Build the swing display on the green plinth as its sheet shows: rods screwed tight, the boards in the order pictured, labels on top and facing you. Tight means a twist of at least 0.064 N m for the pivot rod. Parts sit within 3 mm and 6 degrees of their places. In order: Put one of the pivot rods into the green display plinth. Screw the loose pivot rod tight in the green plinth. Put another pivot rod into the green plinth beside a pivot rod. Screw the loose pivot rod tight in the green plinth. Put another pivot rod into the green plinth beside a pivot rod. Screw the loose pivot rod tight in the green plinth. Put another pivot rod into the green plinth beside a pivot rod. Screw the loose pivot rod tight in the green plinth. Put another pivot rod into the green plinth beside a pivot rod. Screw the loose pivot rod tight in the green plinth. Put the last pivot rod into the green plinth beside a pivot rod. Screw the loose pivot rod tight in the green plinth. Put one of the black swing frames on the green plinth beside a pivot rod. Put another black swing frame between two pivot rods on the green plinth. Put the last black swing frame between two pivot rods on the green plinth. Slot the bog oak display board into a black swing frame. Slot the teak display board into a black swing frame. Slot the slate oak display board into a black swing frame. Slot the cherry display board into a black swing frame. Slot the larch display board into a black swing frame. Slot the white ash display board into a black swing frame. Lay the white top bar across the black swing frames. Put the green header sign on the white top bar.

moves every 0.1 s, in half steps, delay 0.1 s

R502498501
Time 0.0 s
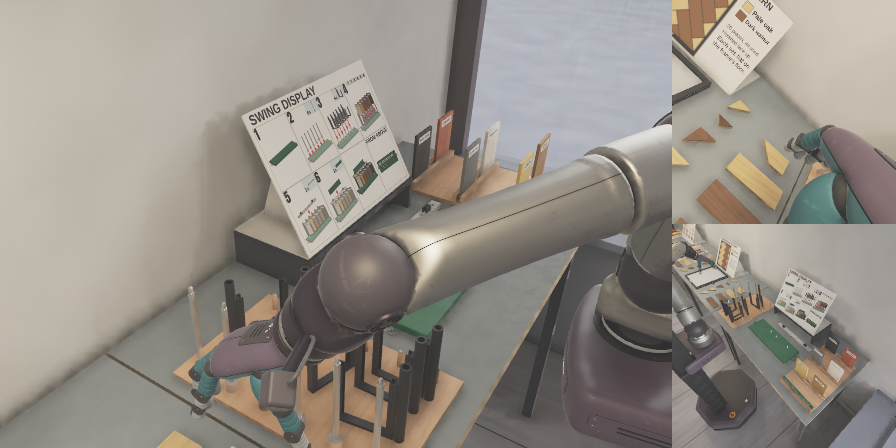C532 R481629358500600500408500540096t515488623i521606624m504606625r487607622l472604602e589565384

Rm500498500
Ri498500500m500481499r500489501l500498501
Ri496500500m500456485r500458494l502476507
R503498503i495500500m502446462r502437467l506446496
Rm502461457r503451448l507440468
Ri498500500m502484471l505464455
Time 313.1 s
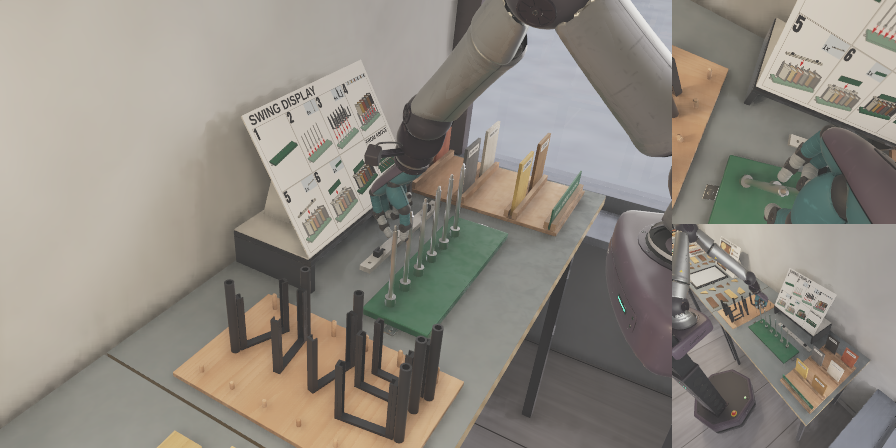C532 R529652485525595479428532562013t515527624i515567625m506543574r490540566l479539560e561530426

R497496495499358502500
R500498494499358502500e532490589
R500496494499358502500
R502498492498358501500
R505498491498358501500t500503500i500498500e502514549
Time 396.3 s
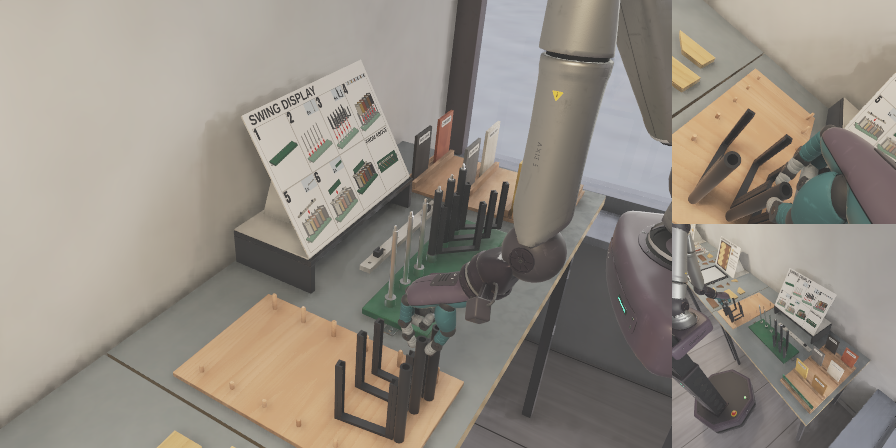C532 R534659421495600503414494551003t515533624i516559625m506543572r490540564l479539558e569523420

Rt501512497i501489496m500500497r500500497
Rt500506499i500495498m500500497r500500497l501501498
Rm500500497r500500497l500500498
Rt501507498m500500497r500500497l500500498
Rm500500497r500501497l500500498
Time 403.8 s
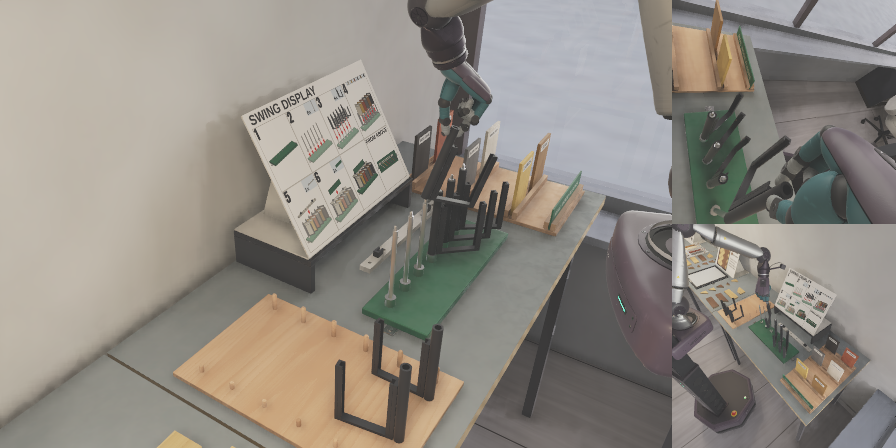C532 R556615513480598497596520518002t516534624i516559625m507545563r490543556l478542551e586515445

R506510500
R506512500
R504512499
R502510499
hold
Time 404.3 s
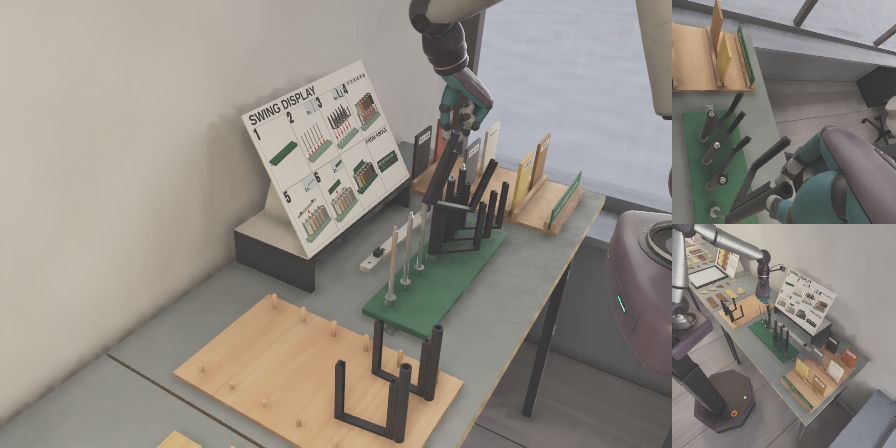C532 R556617513480598497596520518002t516534624i516559625m507545563r490543556l478542551e586516445

hold
hold
R490496497502500492500
R478496496503500484500
R461498492504500472500
R451502490506500466500
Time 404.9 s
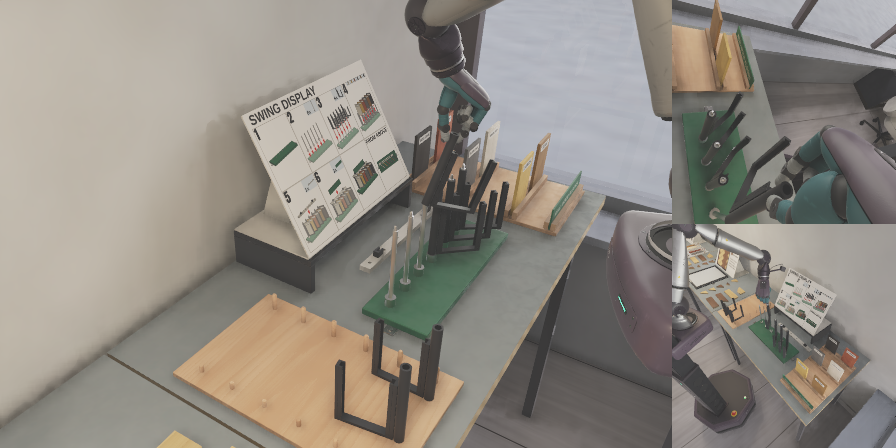C532 R554617512485599498597515519002t516534624i516559625m507545563r490543556l478542551e582518446

R453516490506500466500
R461530492504500472500
R475550494504502480500
R485566495503504489500
R493588496502506492500
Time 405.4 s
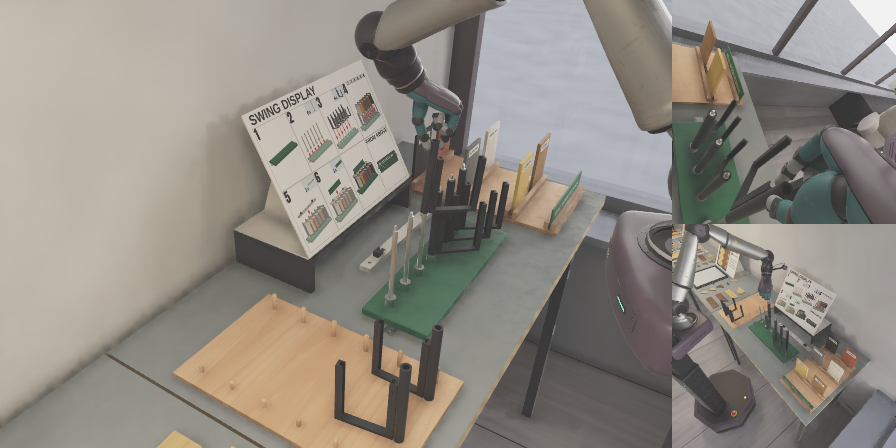C532 R547623511505600501598494518002t516534624i516559625m507545563r490543556l478542551e568528448

R495604496502506494500
R497614497t501510497i501489496m500500499e454562528
R501612498t501509498i501490497
R502592499t501510497i502488496
R502570499t501513496i502487495
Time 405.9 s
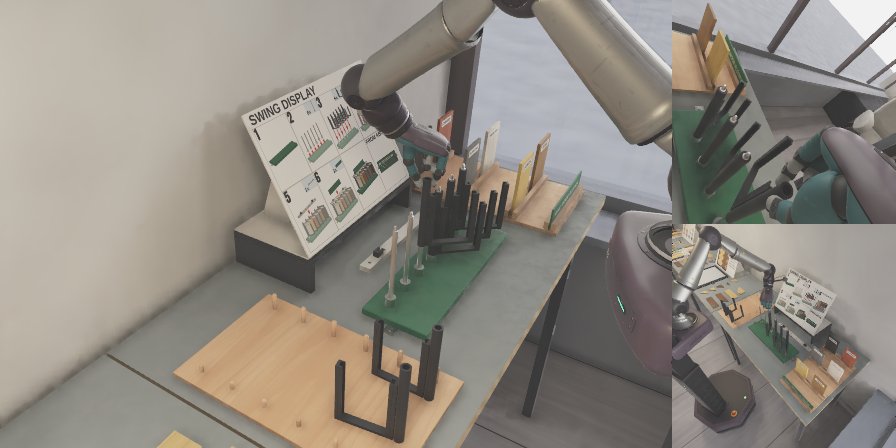C532 R546644511509600502598491515003t516534624i516559626m507545562r490543556l478542551e559540453

R502548499t502514495i503485494
R502534499t501512496i502487495
R501520498t501507498i501492498
Rt501506498i501493498m500500501
hold
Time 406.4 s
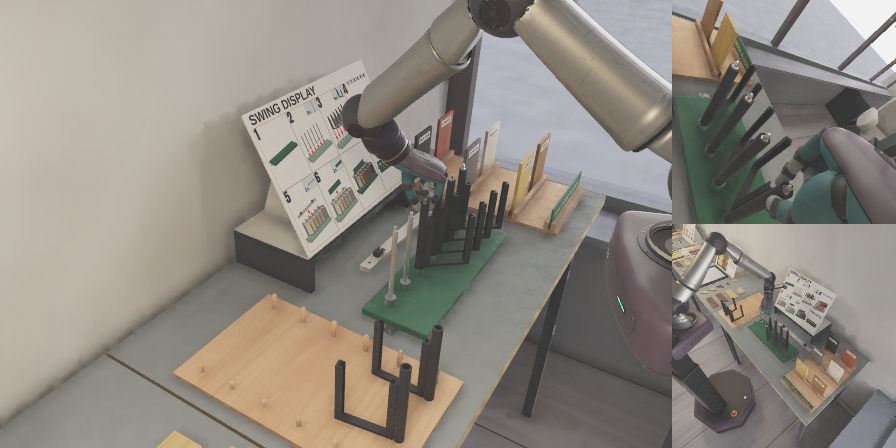C532 R546653511509600502598491515003t516534624i516560626m507545562r490543556l478542551e556544454

Rt500506498
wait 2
Rt500503500i500496499
Rt501500500i500499500
Rt500498500i500502500
Rt500496500i500504500
Rt499492500i499507500m500500502r500499502l500499501
Rt499494500i499507499m500501504r500500504l501498505
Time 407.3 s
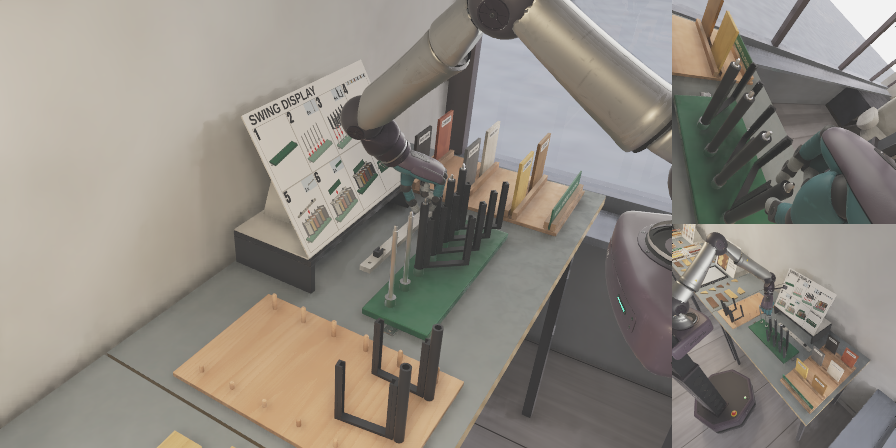C532 R545653511509600502598491515011t516529624i516565626m507545564r490543556l478542551e556544454

Ri499503499m500500505r500499504l500499503
Rm500497505r501497504l501498503
Rm500498505r500498504l501498503
Rm500500505r500499505
hold
